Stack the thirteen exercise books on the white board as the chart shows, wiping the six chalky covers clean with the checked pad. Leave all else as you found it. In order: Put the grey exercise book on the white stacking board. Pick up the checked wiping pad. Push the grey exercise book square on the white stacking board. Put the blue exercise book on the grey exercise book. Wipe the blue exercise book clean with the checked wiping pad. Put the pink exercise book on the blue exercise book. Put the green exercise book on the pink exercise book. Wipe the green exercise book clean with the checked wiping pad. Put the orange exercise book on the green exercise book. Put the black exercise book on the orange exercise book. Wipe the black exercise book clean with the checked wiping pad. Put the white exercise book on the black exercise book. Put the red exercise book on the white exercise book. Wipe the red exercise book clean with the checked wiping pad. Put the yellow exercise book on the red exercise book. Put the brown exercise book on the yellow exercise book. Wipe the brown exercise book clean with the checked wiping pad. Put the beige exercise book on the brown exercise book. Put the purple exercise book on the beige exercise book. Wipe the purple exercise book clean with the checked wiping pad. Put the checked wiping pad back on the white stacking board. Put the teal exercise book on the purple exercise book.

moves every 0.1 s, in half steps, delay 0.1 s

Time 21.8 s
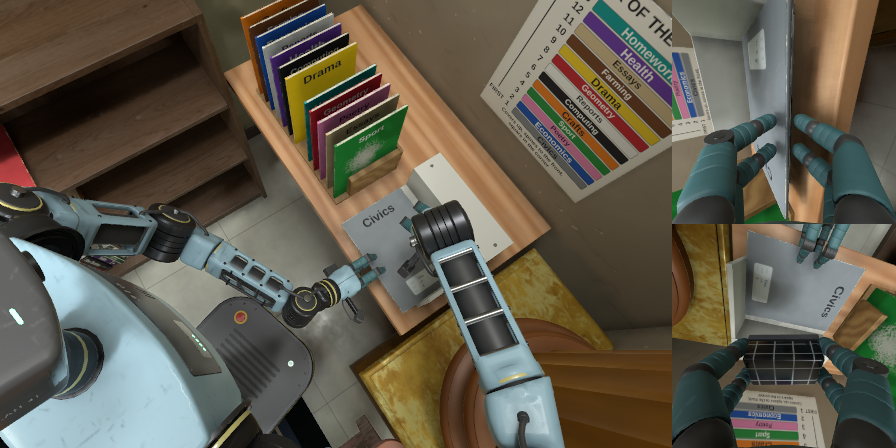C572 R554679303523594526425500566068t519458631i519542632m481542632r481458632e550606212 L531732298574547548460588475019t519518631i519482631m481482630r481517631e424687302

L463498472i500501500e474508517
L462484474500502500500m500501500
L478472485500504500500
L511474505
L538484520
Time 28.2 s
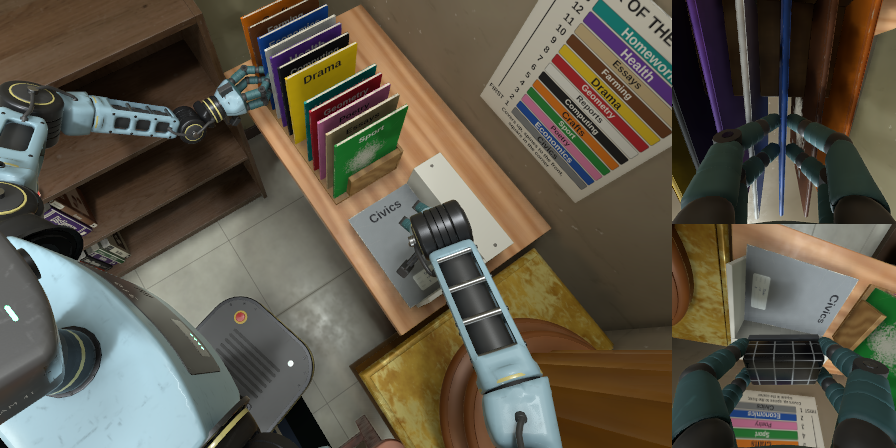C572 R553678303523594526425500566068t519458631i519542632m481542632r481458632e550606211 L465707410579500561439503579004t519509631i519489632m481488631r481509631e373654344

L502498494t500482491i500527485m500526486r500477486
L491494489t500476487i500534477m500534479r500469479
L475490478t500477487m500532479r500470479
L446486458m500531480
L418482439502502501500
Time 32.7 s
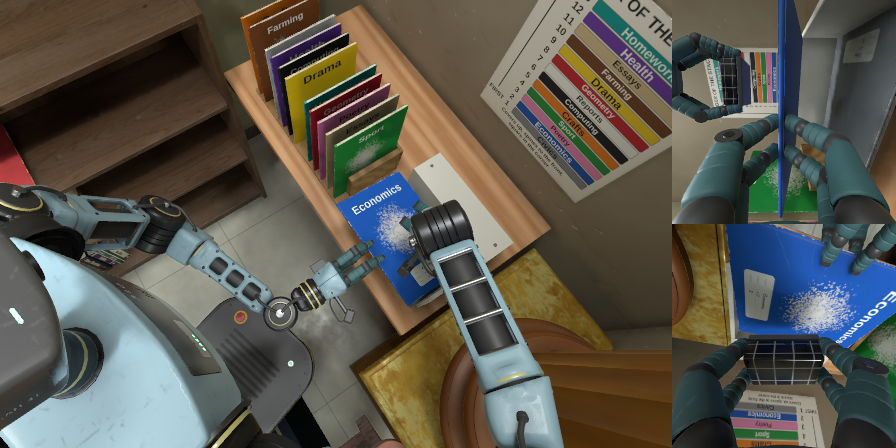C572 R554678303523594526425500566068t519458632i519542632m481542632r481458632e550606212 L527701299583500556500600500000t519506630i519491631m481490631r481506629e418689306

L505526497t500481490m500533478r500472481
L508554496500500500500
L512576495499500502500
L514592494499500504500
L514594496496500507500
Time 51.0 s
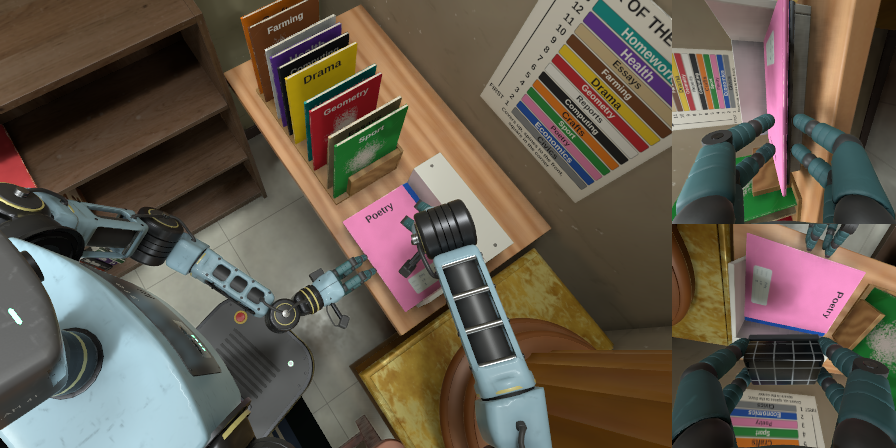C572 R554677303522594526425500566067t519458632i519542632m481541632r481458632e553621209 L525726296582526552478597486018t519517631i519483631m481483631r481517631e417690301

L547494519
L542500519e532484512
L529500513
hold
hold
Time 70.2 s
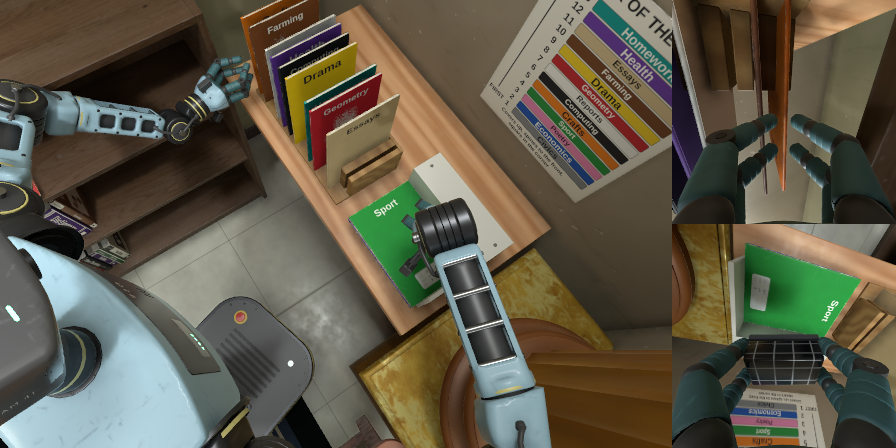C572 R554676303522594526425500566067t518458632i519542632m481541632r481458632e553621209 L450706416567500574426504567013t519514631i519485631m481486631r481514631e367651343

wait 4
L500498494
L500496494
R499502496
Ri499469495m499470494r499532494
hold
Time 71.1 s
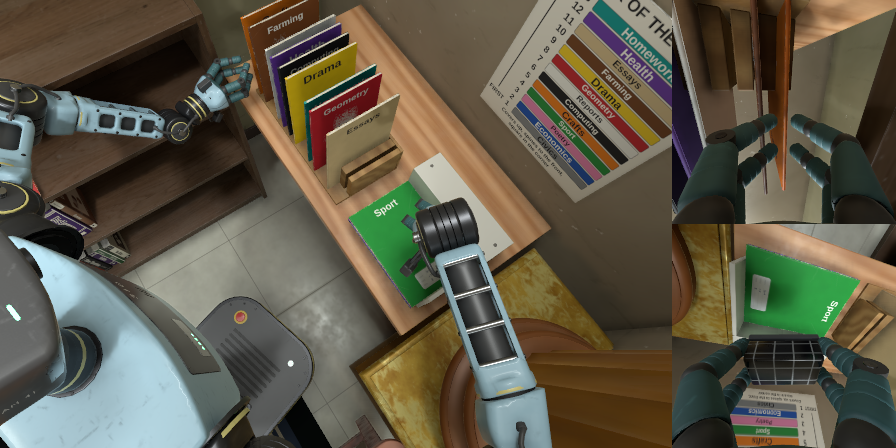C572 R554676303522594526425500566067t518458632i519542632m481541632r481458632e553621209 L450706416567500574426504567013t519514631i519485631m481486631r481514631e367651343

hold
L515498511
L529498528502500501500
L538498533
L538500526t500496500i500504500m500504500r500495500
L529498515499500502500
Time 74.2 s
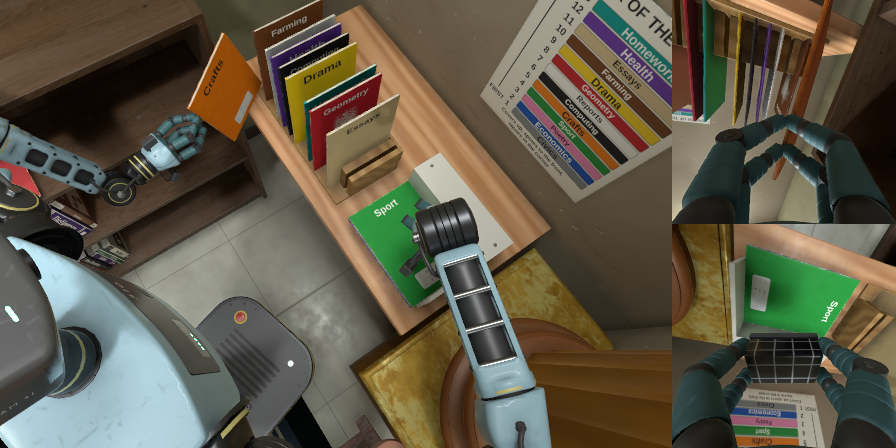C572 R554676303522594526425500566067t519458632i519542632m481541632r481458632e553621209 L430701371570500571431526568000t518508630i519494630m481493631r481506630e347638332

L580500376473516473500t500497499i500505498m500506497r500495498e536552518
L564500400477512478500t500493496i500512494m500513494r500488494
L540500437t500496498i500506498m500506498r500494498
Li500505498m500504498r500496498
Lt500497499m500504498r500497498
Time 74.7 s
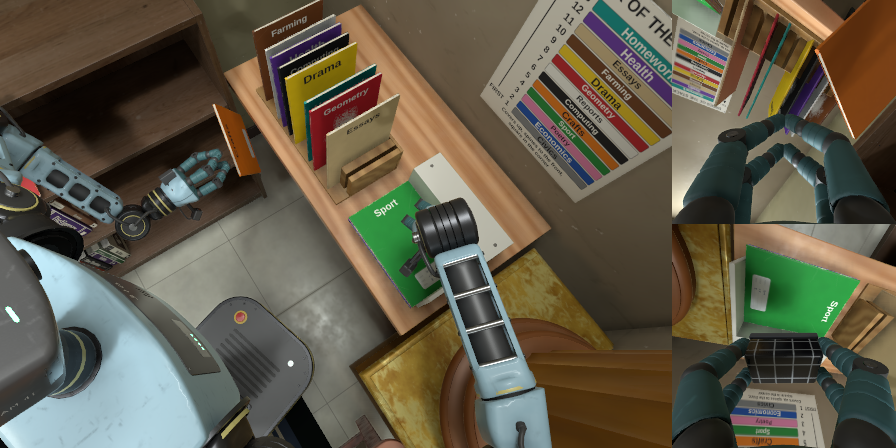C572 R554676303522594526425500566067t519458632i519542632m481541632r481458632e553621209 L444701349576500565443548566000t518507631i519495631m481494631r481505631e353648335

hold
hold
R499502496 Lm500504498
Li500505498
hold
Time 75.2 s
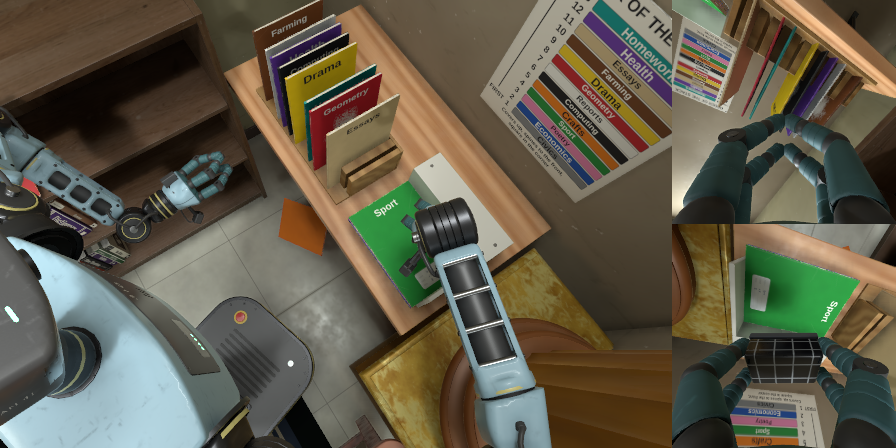C572 R554676303522594526425500566067t519458632i519542632m481541632r481458632e553621209 L444701349576500565443548566000t518507631i519494631m481494631r481507631e353648335

Ri499469495m499469494r499531494 Lr500496498
L501502498498500499500t500498499i500503498m500503498r500497498
L501506498494498500500t500504499i500497499m500496499r500504499
L503512497485498500500t500510500i500489500m500488500r500511500
L507522498475498501500t500512501i500487501m500486501r500514501
L509530499464498501500t500508501i500489501m500489501r500510501
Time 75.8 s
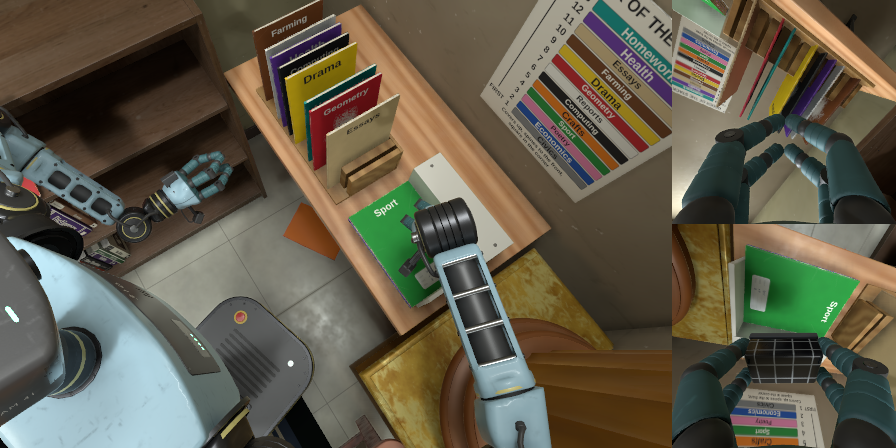C572 R554676303522594526425500566067t519458632i519542632m481541632r481458632e553621209 L444702349576502565443551565003t518511631i519492630m481490630r481510630e353648335

L512538502456496501500i500494500m500495500
L512540502451494502500i500498500
L512542502451492502500
L512542502451492502500m500501500r500499500
L512544502451490502500
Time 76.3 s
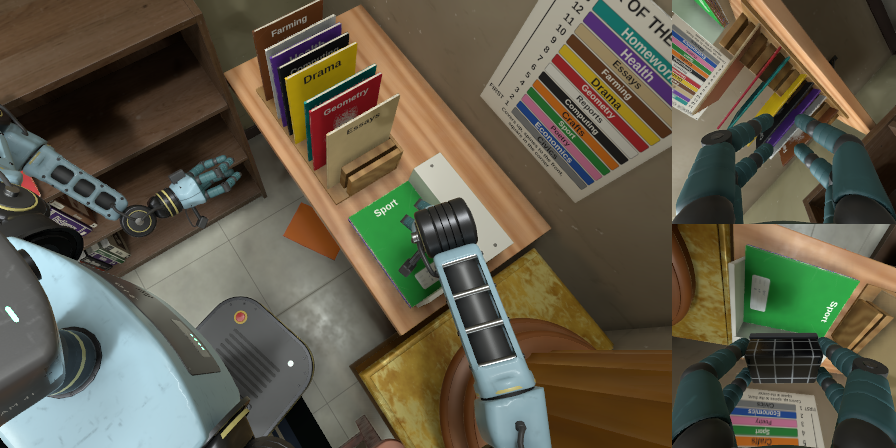C572 R554676303522594526425500566067t519458632i519542632m481541632r481458632e553621209 L447709350573522564441566545021t518519632i519481631m481480631r481520631e353648335

L514542502451488504500
L514542502451486504500t500499500i500501500r500499500
L514542502451484504500m500501500
L514542502453482504500
L511544504453480504500
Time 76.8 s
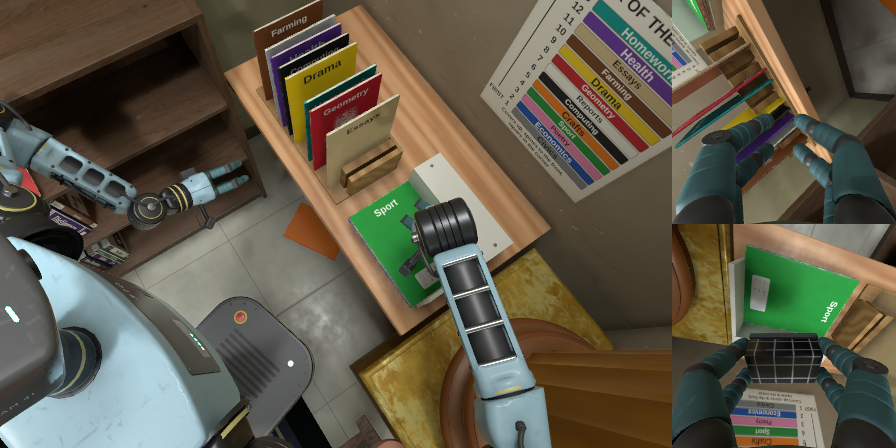C572 R554676303522594526425500566067t519458632i519542632m481541632r481458632e553621209 L449718351567544559437576515020t518518632i519482631m481481631r481518631e354648336

L511544504453478504500
L513544504455478505500
L514542502456476507500
L514542502456476507500
L512542502458474508500e536506519
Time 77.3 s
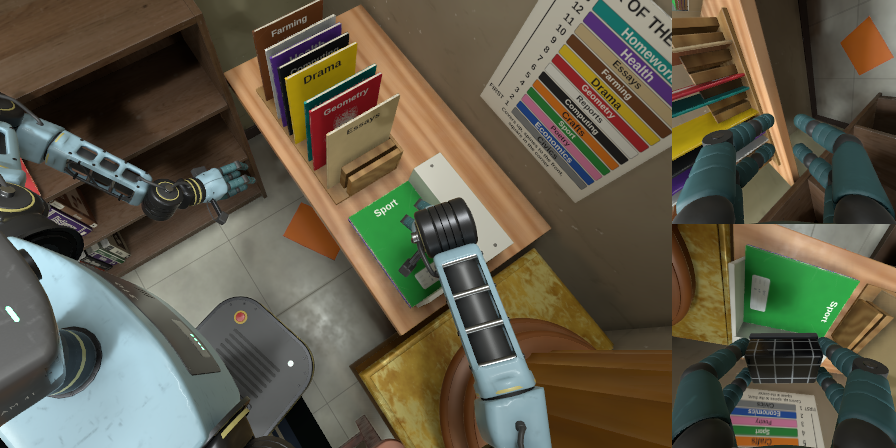C572 R554676303522594526425500566067t519458632i519542632m481541632r481458632e553621209 L451728352557564551435574481019t518518632i519482631m481482631r481518631e358650338

L512540502460474509500
L512536502466476508500
L508530500473480506500
L506522500482486505500
L503514499488490505500
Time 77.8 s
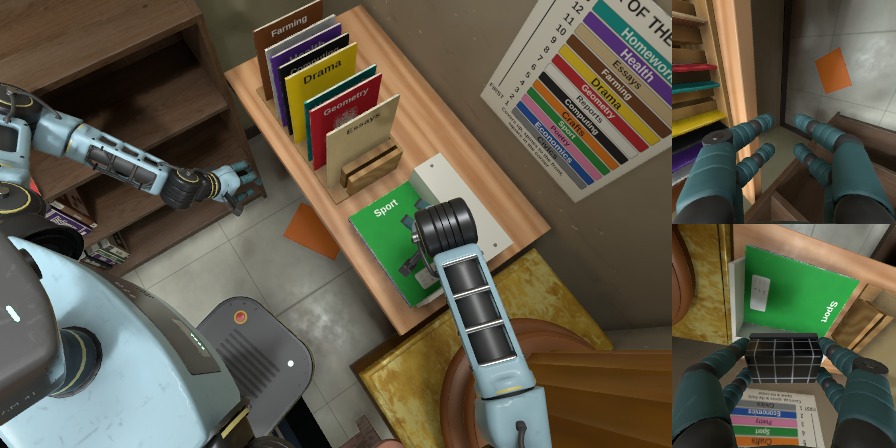C572 R554676303522594526425500566067t519458632i519542632m481541632r481458632e553621209 L454736353546579541438561451019t518518632i519482631m481482631r481518631e365652341

hold
L501504496497498501500
hold
hold
hold
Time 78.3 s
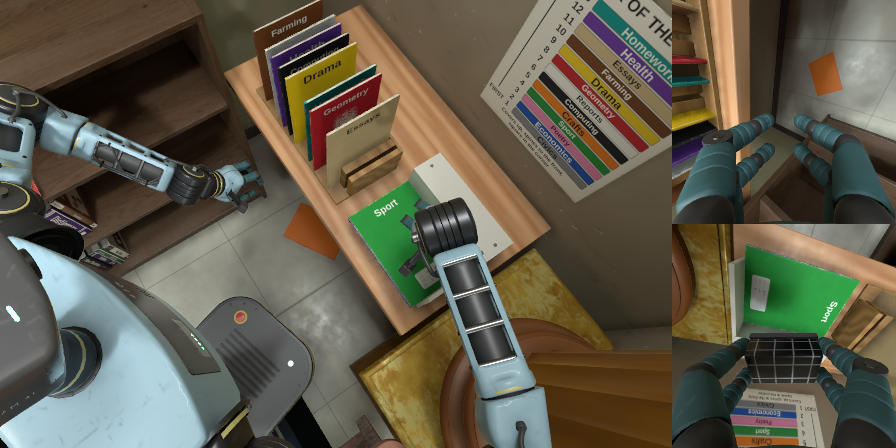C572 R554676303522594526425500566067t519458632i519542632m481541632r481458632e553621209 L454738354543582538439558446019t518518632i519482631m481482631r481518631e366652342

hold
hold
hold
L499504497
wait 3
L499500496
R495502496500498500500
R475504499499494502500i499469495m499470494r499531494
R445510502499486504500
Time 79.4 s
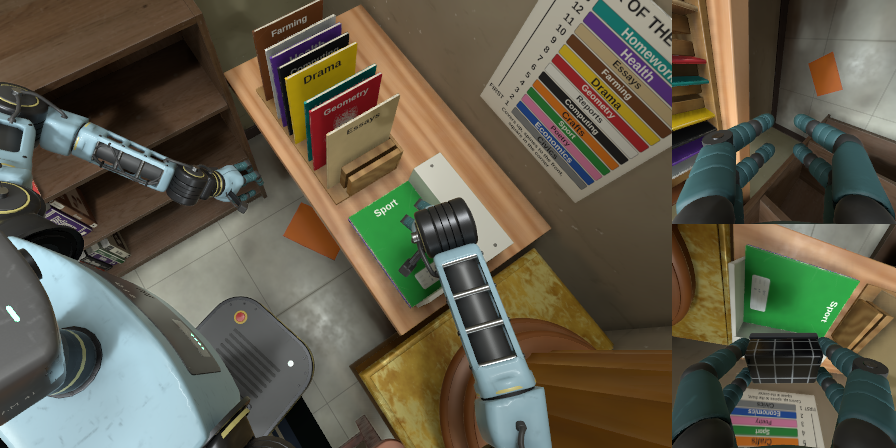C572 R553676303522594526424500566067t519458632i519542632m481541632r481458632e553621209 L454738354543582538439558446019t518518632i519482631m481482631r481518631e366652342

R403512503496476505500e496490553
R355512503495464509500e491476569
R314506499492456512500e484458585
R291494492486452517500e473438602
R284476482481452519500e456418614
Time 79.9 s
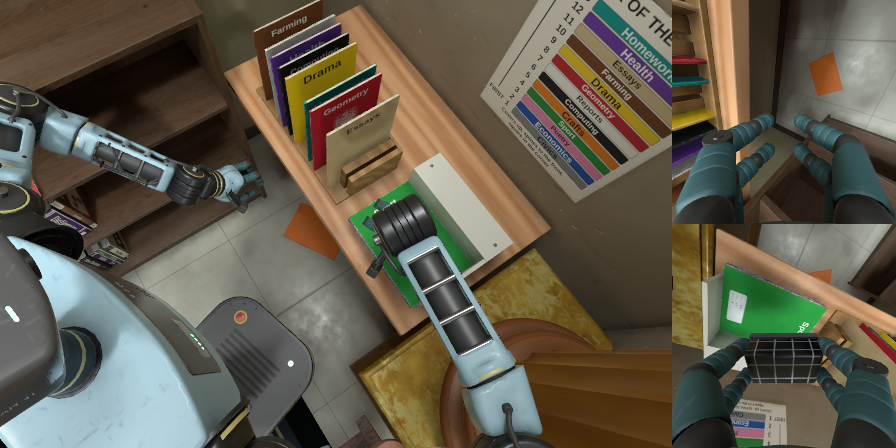C572 R533678305514595527414498552067t519458632i519542632m481541632r481458632e553618215 L454738354543582538439558446019t518518632i519482631m481482631r481518631e366652342

R287460472476454522500e441404616
R299444467474460523500e426400611
R313432463467468525500e411400605
R328420462462476528500i499469495m499469494r499531494e402408595
R340412461455486532500i499469495m499469494r499531494e398420588
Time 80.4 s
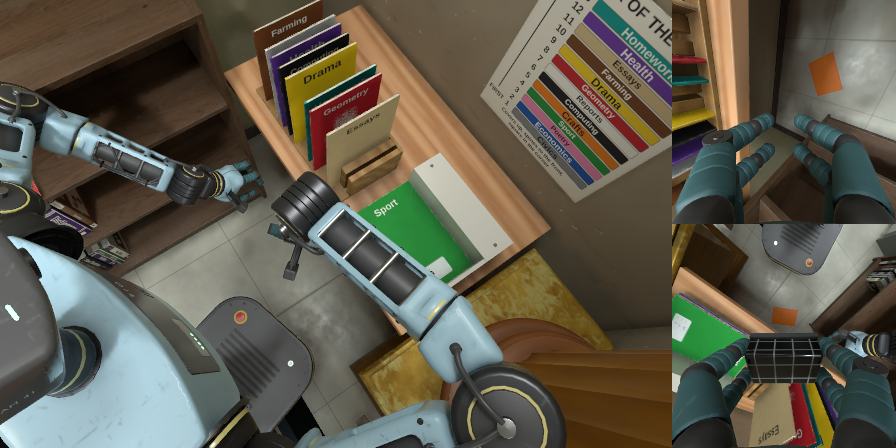C572 R490670301494599513404491525067t519458632i519542632m481541632r481458632e542599233 L454738354543582539439558446019t518518632i519482631m481482631r481518631e366652342

R352402465445498537500i499469495m499469494r499531494e398438580
R363392468433512546500i499469495m499470494r499531494e406460576
R373384471424528558500i499469495m499470494r499531494e422484570
R384378477415544572500i499469495m499469494r499531494e453508559
R395374482412562590500i499469495m499469494r499531494e490528541
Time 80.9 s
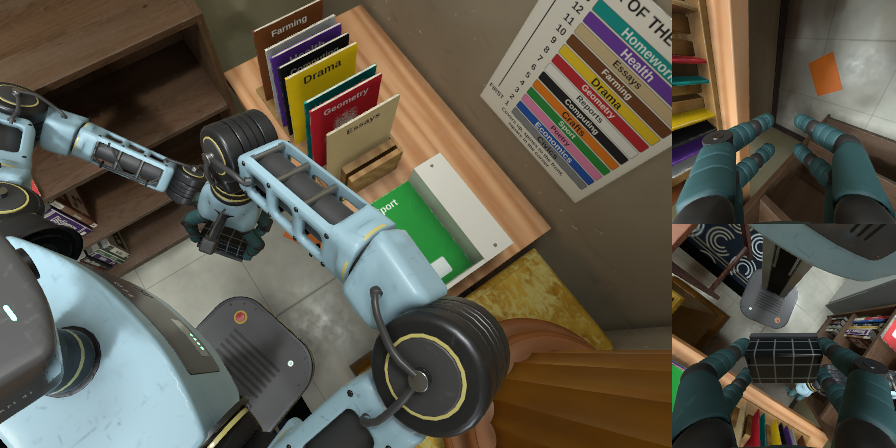C572 R460650293469592475408478532067t519458632i519542632m481541632r481458632e525585244 L454738354543582539439558446019t518518632i519482631m481482631r481518631e366653342

R408372493413576605500i499469495m499469494r499531494e529542513
R422370503422588618500i499469495m499470494r499531494e560554487
R433370515438594621500i499469495m499470494r499531494e576562471
R444378525455592614500i499469495m499469494r499531494e573572472
R456390535469586599500i499469495m499469494r499531494e558580489
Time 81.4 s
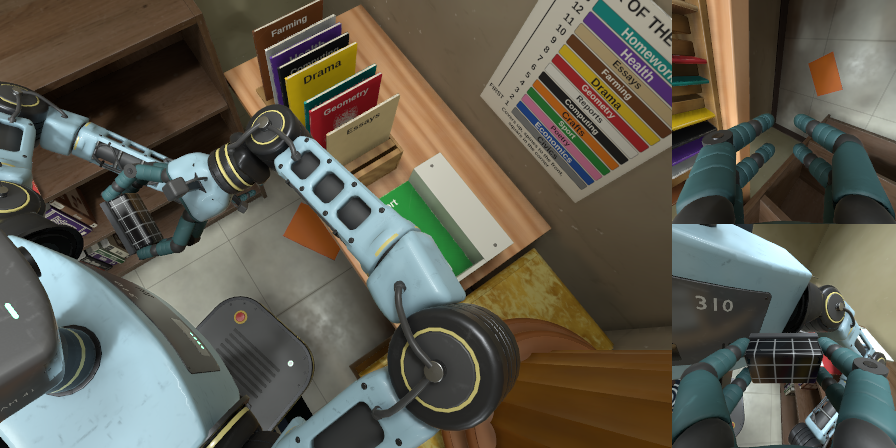C572 R439624292408527471462462584067t519458632i519542632m481541632r481458632e532590242 L454738354543582538439558446019t518518632i519482631m481482631r481518631e366653342

R464408541483574581500i499469495m499469494r499531494e540586512
R471426547493564565500i499469495m499469494r499531494e522590536
R475440549497554551500i499469495m499469494r499531494e504588556
R475454549500546542500i499469495m499469494r499531494e488582567
R475464549502540534500i499469495m499470494r499531494e473570573
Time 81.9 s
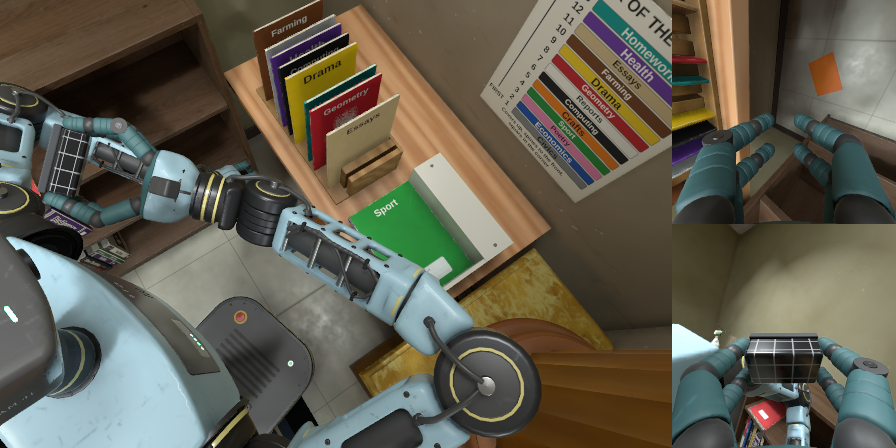C572 R430602303408468522532471590067t519458632i519542632m481541632r481458632e541608242 L454738354543582538439558446019t518518632i519482631m481482631r481518631e366652342

R471474554506536529500i499469495m499470494r499531494e459550577
R469482561506534527500i499469495m499469494r499531494e443536583
R462496568507532525500i499469495m499469494r499531494e432526586
R461508565506528521500i499469495m499469494r499531494e424524583
R462520555505522516500i499469495m499470494r499531494e427524574
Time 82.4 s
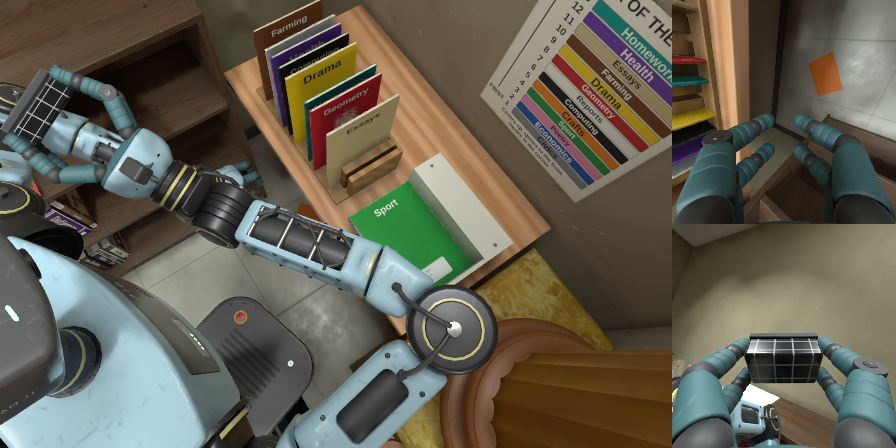C572 R425597314421452539554476581067t519458632i519542632m481541632r481458632e535615253 L454738354543582539439558446019t518518632i519482631m481482631r481518631e366653342

R468522542505516512500i499469495m499470494r499531494e436524560
R474524530503512509500i499469495m499470494r499531494e446518546
R482518517i499469495m499470494r499531494
R489512507i499469495m499470494r499531494
R496506501502502501500i499469495m499470494r499531494
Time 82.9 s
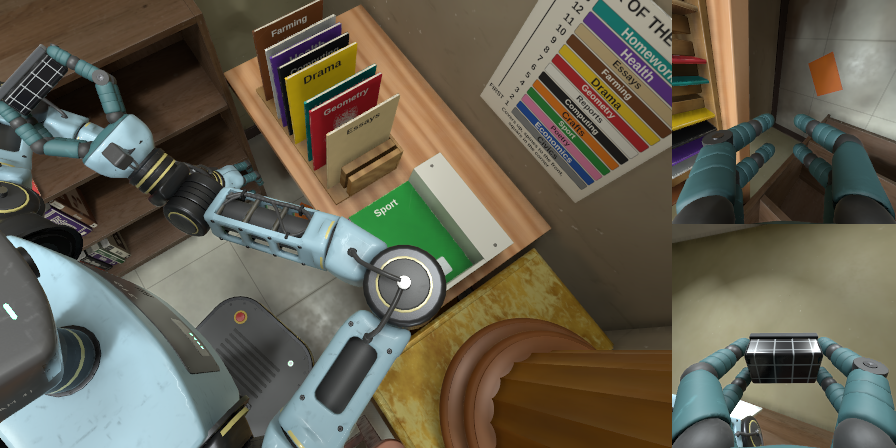C572 R418601324431444545565479573067t519458632i519542632m481541632r481458632e525618264 L454738354543582538439558446019t518518632i519482631m481482631r481518631e366653342

Ri499469495m499470494r499531494
Ri499469495m499470494r499531494
Ri499469495m499470494r499531494
Ri499469495m499470494r499531494 L499502496
Ri499469495m499470494r499531494
Ri499469495m499470494r499531494 Le492510491
Ri499469495m499470494r499531494 Le485524481
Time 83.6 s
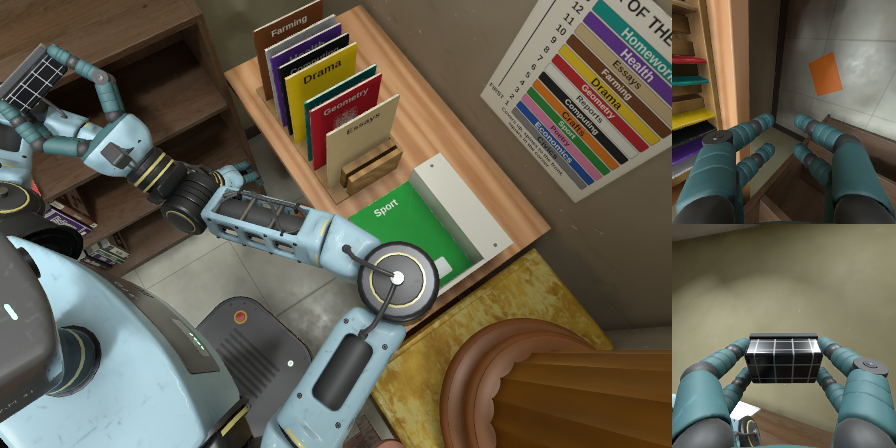C572 R418602325431444545565479573067t519458632i519542632m481541632r481458632e524618264 L454738354543582538439558446019t518518632i519482631m481482631r481518631e366653342

Ri499469495m499470494r499531494 Le478534470
Ri499469495m499470494r499531494 Le477538466
Ri499469495m499470494r499531494 Le476540461
Ri499469495m499470494r499531494 Le478542457
Ri499469495m499470494r499531494 Le481546454
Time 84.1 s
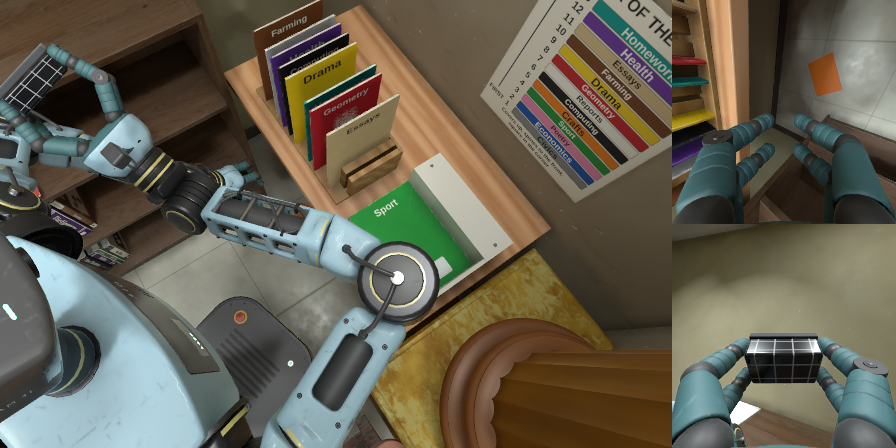C572 R418602325431444545565479573067t519458632i519542632m481541632r481458632e524618264 L454738354543582538439557446019t518518632i519482631m481482631r481518631e361660335

Ri499469495m499470494r499531494 Le482548450
Ri499469495m499470494r499531494 Le484548449
Ri499469495m499470494r499531494
Ri499469495m499470494r499531494
Ri499469495m499469494r499531494 Le500508492
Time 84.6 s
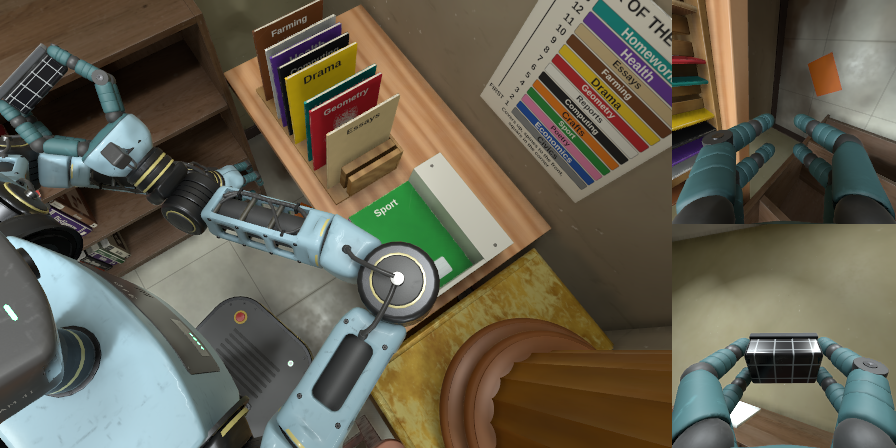C572 R418602324431444545565479573067t519458632i519542632m481541632r481458632e524618264 L454738354543582538439557446019t518518632i519482631m481482631r481518631e358668326

Ri499469495m499469494r499531494
Ri499469495m499470494r499531494
R500500494i499469495m499470494r499531494
Ri499469495m499470494r499531494
Ri499469495m499469494r499531494e493546510
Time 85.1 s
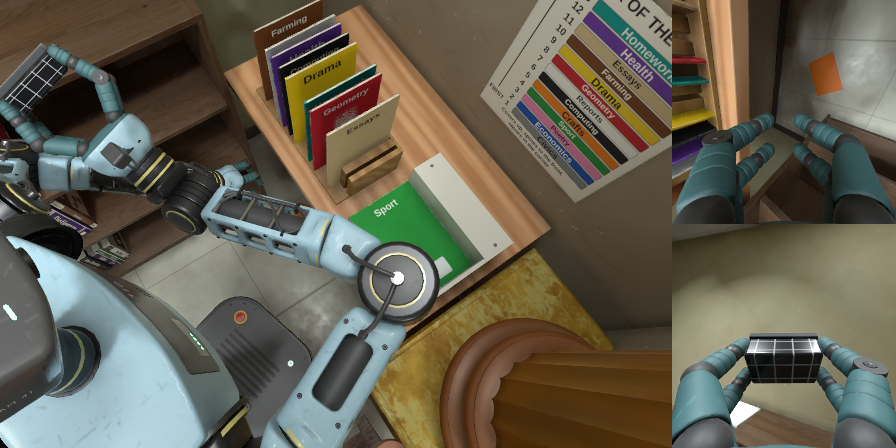C572 R418602325431444545565479573067t519458632i519542632m481541632r481458632e524618264 L454738354543582538439558446019t518518632i519482631m481482631r481518631e358669325

R500500494i499469495m499469494r499531494e496592507
R500500494i499469495m499470494r499531494e492632504
Ri499469495m499470494r499531494e482648499
R500500492i499469495m499470494r499531494e466648494
R499498489501500503500i499469495m499470494r499531494e454642488
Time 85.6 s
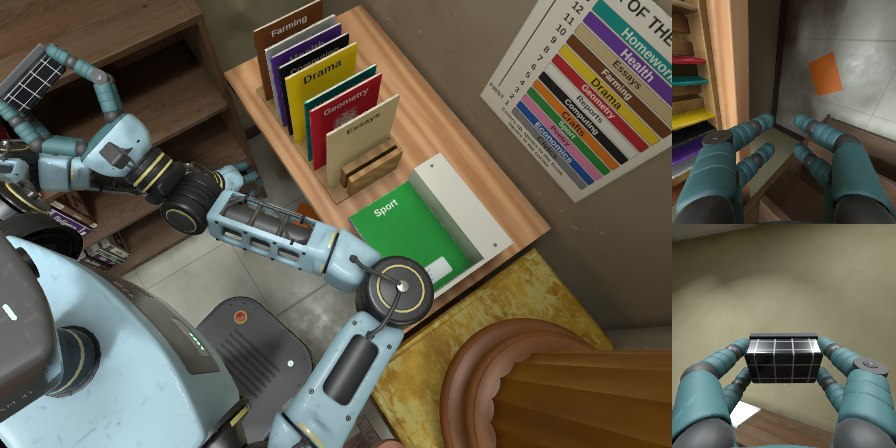C572 R418602324431444545565479573067t519458632i519541632m481541632r481458632e525635263 L454738354543582538439558446019t518518632i519482631m481482631r481518631e358669325

Ri499469495m499470494r499531494e438634485
R499496489501498503500i499469495m499470494r499531494e426624481
R499498491i499469495m499470494r499531494e422606480
R498500493500500500500i499469495m499470494r499531494e433572486
R498502493498502499500i499469495m499470494r499531494e458534495
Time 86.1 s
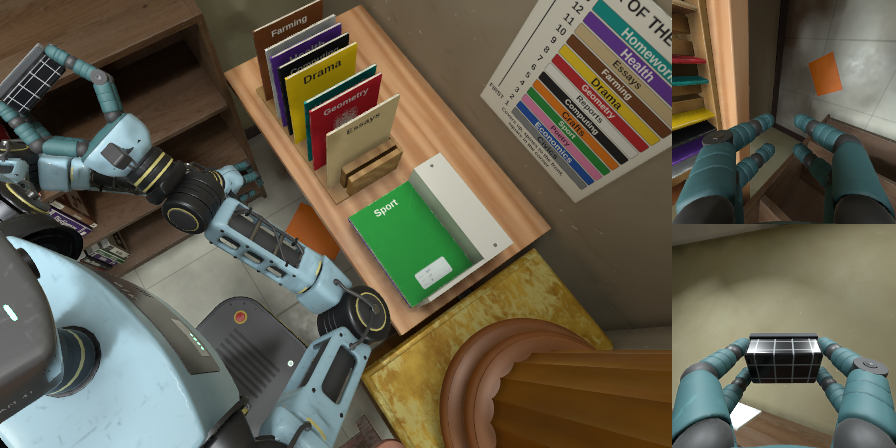C572 R418601324431442544565478573067t519458632i519541632m481541632r481458632e514665258 L454738354543582538439558446019t518518632i519482631m481482631r481518631e358669325

R498504493i499469495m499470494r499531494e484502505
Ri499469495m499470494r499531494e500486513
Ri499469495m499470494r499531494
Ri499469495m499470494r499531494
Ri499469495m499470494r499531494
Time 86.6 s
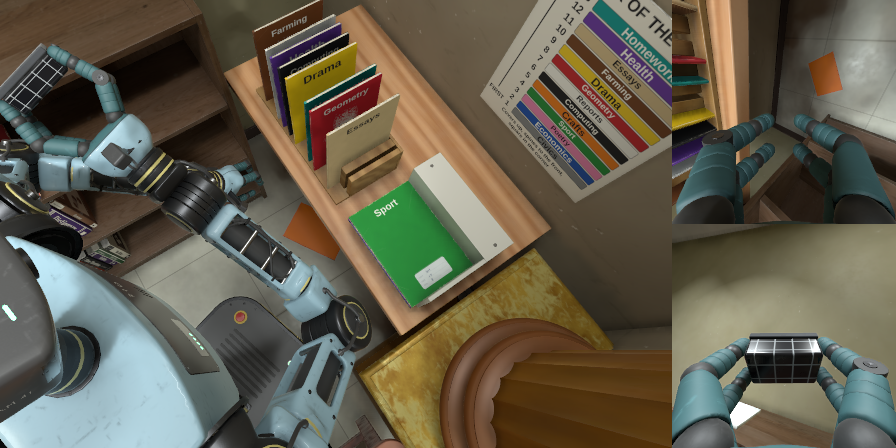C572 R418602324431443545565479573067t519458632i519541632m481541632r481458632e508672255 L454738354543582538439558446019t518518632i519482631m481482631r481518631e358669325

Ri499469495m499470494r499531494
Ri499469495m499470494r499531494
Ri499469495m499470494r499531494 L499502496
R498506493i499469495m499470494r499531494e507484517 L499508496e503506505
R498514493i499469495m499470494r499531494e507492517 L499516496e503512505
R498524493i499469495m499470494r499531494e507502517 L499524496e503522505
R498532493i499469495m499470494r499531494e507510517 L501532496e505530506
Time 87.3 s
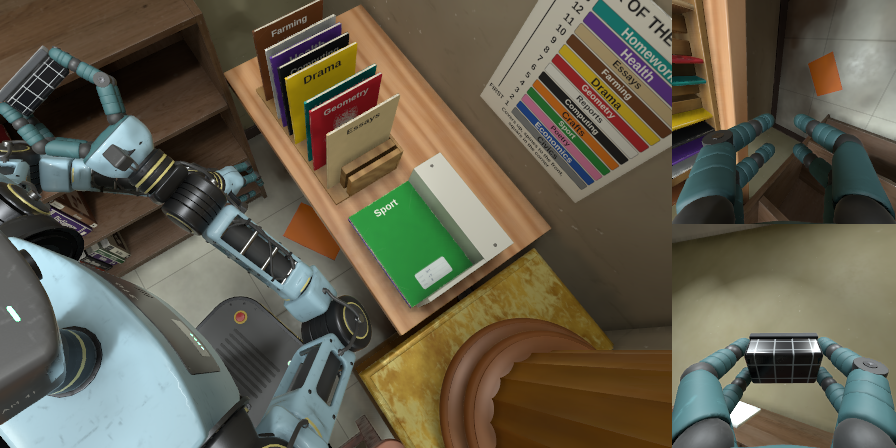C572 R418603324431443545565479573067t519458632i519541632m481541632r481458632e508673255 L454739354543582538439558446019t518518632i519482631m481482631r481518631e358670325

R498540493i499469495m499470494r499531494e507518517 L501540496e505538506
R498548493i499469495m499470494r499531494e507524517 L501548496e505546506
R498556493i499469495m499470494r499531494e510530516 L499556496e503552503
R498564493i499469495m499470494r499531494e512532514 L499564497e504558501
R498564493i499469495m499470494r499531494e512532514 L499566497e506558502
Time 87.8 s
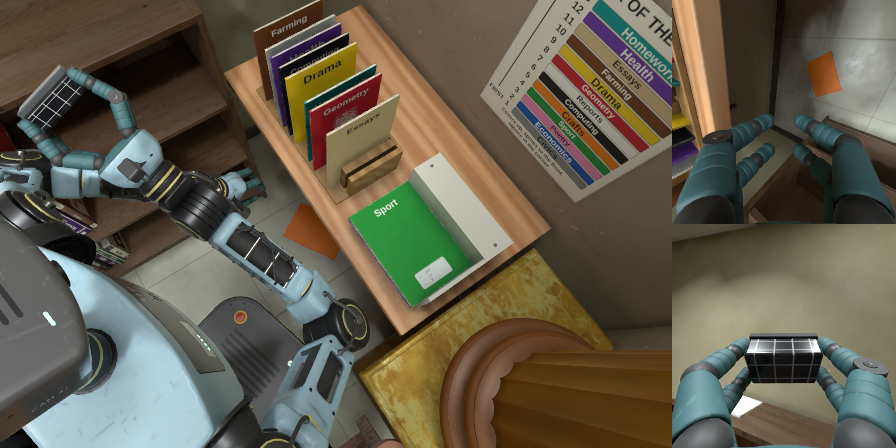C572 R418612324431443545565479573067t519458632i519541632m481541632r481458632e508681255 L454748354543582538439558446019t518518632i519482631m481482631r481518631e358678325

R500562494i499469495m499470494r499531494e512532514 L499564496e506558502
R500558494i499469495m499470494r499531494e510532516 L499558496e505554504
R500556494i499469495m499470494r499531494e507532517 L499554496e505554506
R498558493i499469495m499470494r499531494e507534517 L501556496e505556506
R498558493i499469495m499469494r499531494e505536516 L501558496e505558504
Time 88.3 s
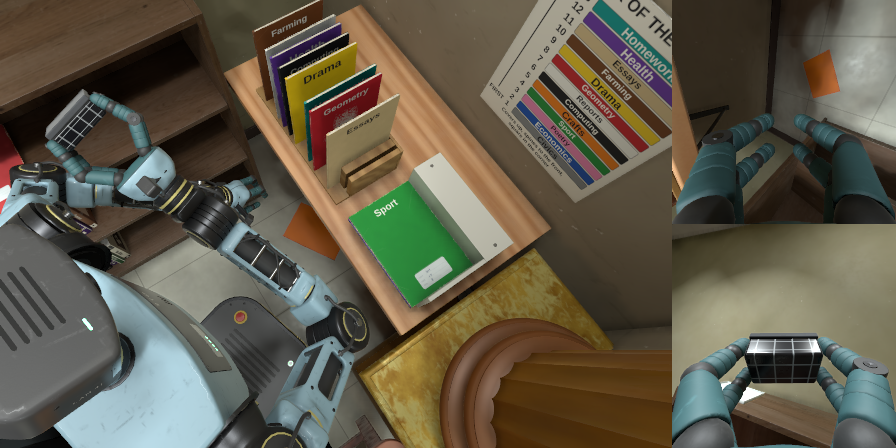C572 R418624324431443545565479573067t519458632i519541632m481541632r481458632e509692255 L454761354543582538439558446019t518518632i519482631m481482631r481518631e358690325

R498556493i499469495m499469494r499531494e505536516 L501558496e505556506
R500556494i499469495m499470494r499531494e505536516 L499556496e503556505
R498556493i499469495m499470494r499531494e505538516 L499558496e503556505
R498560493i499469495m499470494r499531494e506538514 L499560496e503558503
R498558493i499469495m499469494r499531494e506536514 L499558496e503556503
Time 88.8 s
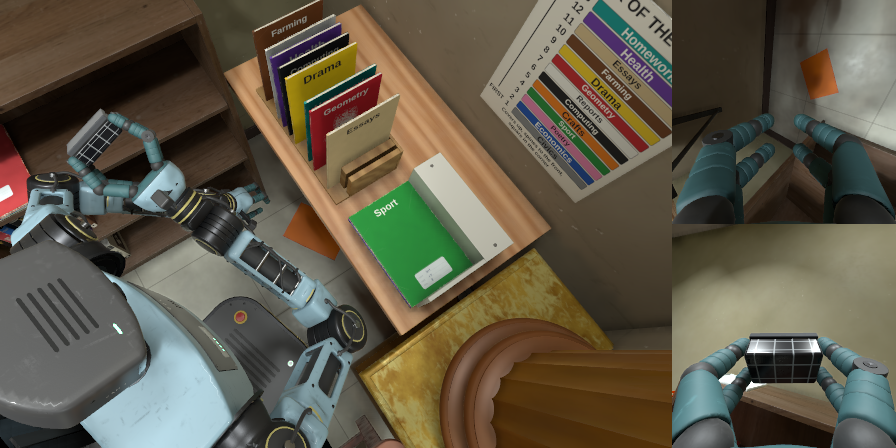C572 R418636324431443545565479573067t519458632i519541632m481541632r481458632e509703255 L454772354543582538439558446019t518518632i519482631m481482631r481518631e358701325

R500556494i499469495m499469494r499531494e506536514 L501556496e503554503
R500552494i499469495m499470494r499531494e505534516 L501554496e503554505
R499556496i499469495m499470494r499531494e506536514 L501558498e505556504
R497556495i499469495m499470494r499531494e506536514 L499558497e503556503
R497556495i499469495m499469494r499531494e504536514 L499556497e503554503
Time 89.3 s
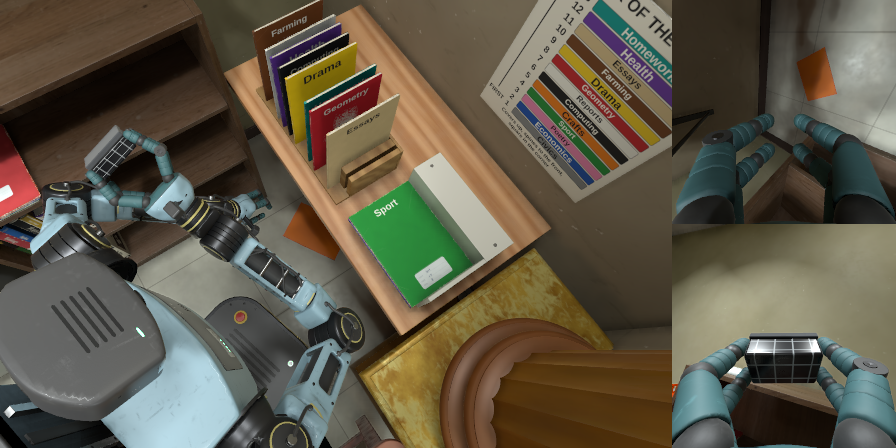C572 R418648324431443545565479573067t519458632i519541632m481541632r481458632e509716255 L454785354543582538439558446019t518518632i519482631m481482631r481518631e358715325

R498554493i499469495m499469494r499531494e504536514 L499554496e503554503
R498554493i499469495m499470494r499531494e504536514 L499554496e503554505
R500556494i499469495m499470494r499531494e507538513 L499556496e505556504
R500556494i499469495m499470494r499531494e506538514 L501556498e503556503
R500556494i499469495m499469494r499531494e504538514 L501556498e503556503
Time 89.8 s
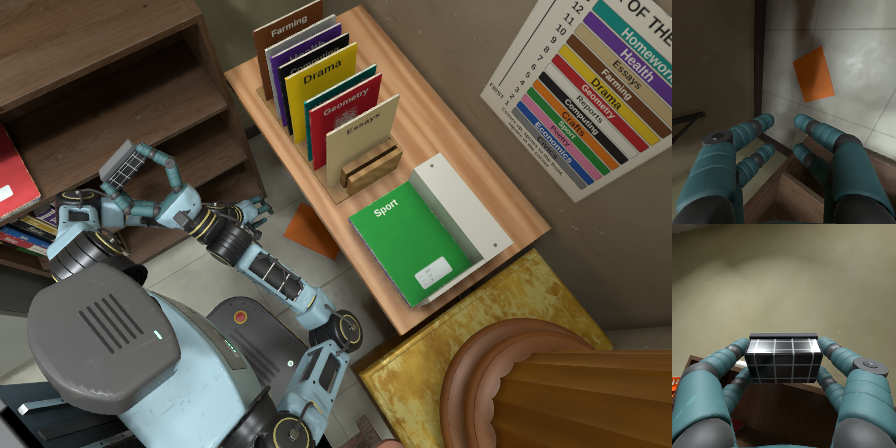C572 R418658324431443545565479573067t519458632i519541632m481541632r481458632e509725256 L454795354543582538439558446019t518518632i519482631m481482631r481518631e358724325

R498556493i499469495m499469494r499531494e504538514 L501558498e503556503
R497554495i499469495m499470494r499531494e504538514 L499556496e503554503
R497556495i499469495m499470494r499531494e505538512 L499556496e503554503
R499554496i499469495m499470494r499531494e505536512 L499554496e503554503
R500552494i499469495m499469494r499531494e505538512 L499552497e503552503
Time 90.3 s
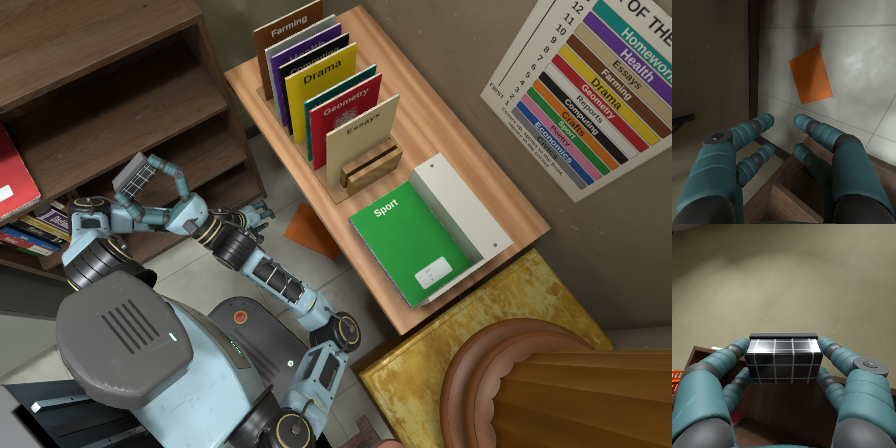C572 R418670324431443545565479573067t519458632i519541632m481541632r481458632e509736256 L454806354543582538439558446019t518518632i519482631m481482631r481518631e358735325

R500552494i499469495m499469494r499531494e505538512 L501552498e503554503
R500552494i499469495m499470494r499531494e505538512 L501554498e503554505
R499556496i499469495m499470494r499531494e505540512 L501556496e503556503
R499558496i499469495m499469494r499531494e505540512 L499558496e503556503
R497558495i499469495m499469494r499531494e505540512 L499558497e503556503
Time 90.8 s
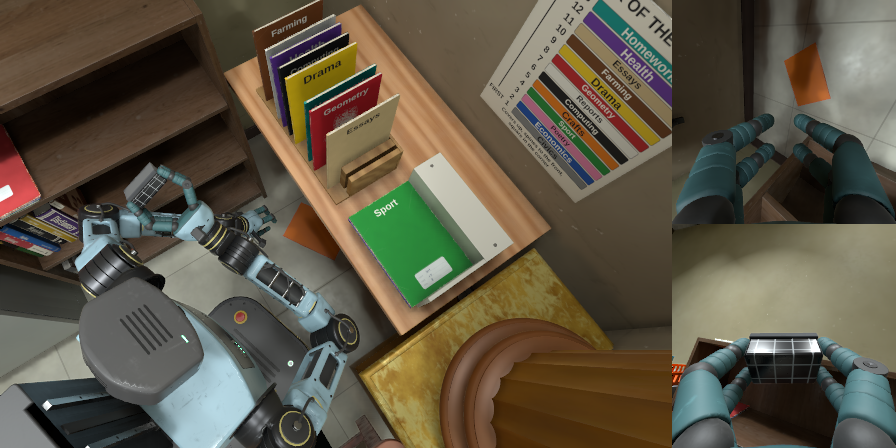C572 R418680324431443545565479573067t519458632i519541632m481541632r481458632e509747256 L454817354543582538439558446019t518518632i519482631m481482631r481518631e358746325

R497556495i499469495m499469494r499531494e505540512 L499556497e503556503
R499554496i499469495m499470494r499531494e503540511 L501554498e503556503
R499554496i499469495m499470494r499531494e505540512 L501554498e503556503
R500556494i499469495m499469494r499531494e503542509 L501556498e503556503
R500554494i499469495m499469494r499531494e503542511 L501554498e503556503
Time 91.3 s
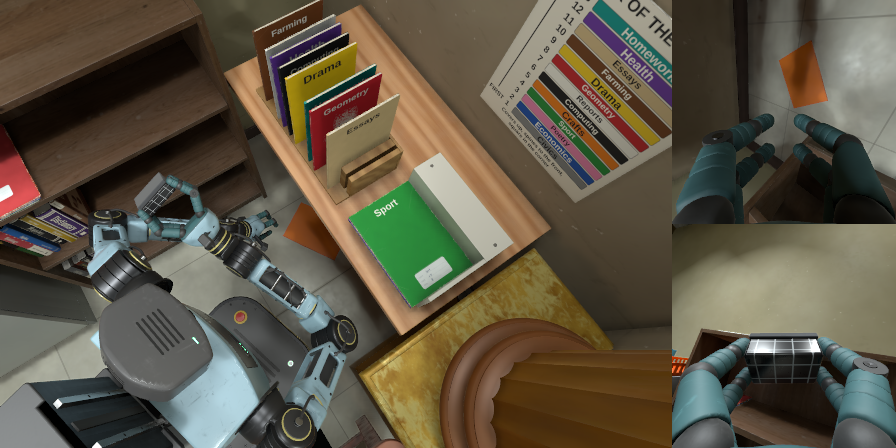C572 R418693324431443545565479573067t519458632i519541632m481541632r481458632e509761256 L454829354543582538439558446019t518518632i519482631m481482631r481518631e358759325

R499548496i499469495m499469494r499531494e498544512 L499548497e501554504
R499540496i499469495m499470494r499531494e496540513 L499540497e501548504
R499532496i499469495m499470494r499531494e496528511 L499532497e501536504
R497522495i499469495m499469494r499531494e501514511 L501524498e503526503
R498514493i499469495m499469494r499531494e503502509
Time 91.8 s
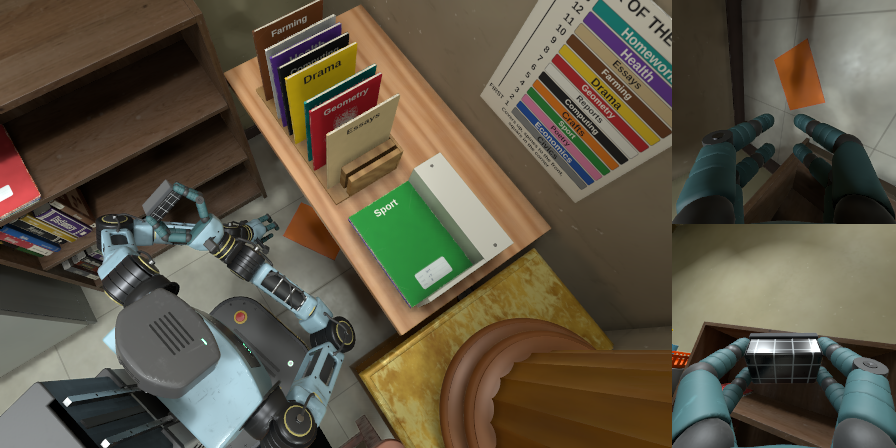C572 R418700324431443545565479573067t519458632i519541632m481541632r481458632e508769256 L454837354543582538439558446019t518518632i519482631m481482631r481518631e358767325

Ri499469495m499469494r499531494e503494509
Ri499469495m499470494r499531494e504490508
R499502496i499469495m499470494r499531494e504488508
Ri499469495m499469494r499531494e505486510
Ri499469495m499469494r499531494e505488510
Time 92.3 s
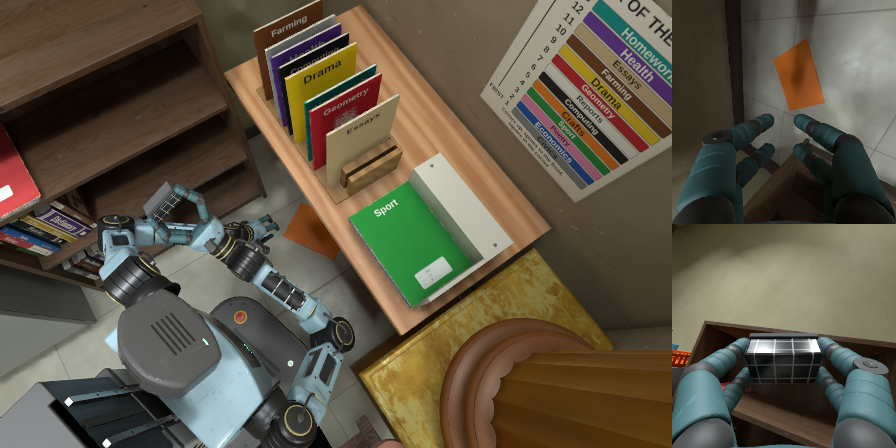C572 R418701324431443545565479573067t519458632i519541632m481541632r481458632e508771256 L454838354543582538439558446019t518518632i519482631m481482631r481518631e358769325

Ri499469495m499469494r499531494e503488509
R499502496500502500500i499469495m499470494r499531494
Ri499469495m499470494r499531494
R499502496i499469495m499469494r499531494 L499502497
R499506496i499469495m499469494r499531494 L499506497
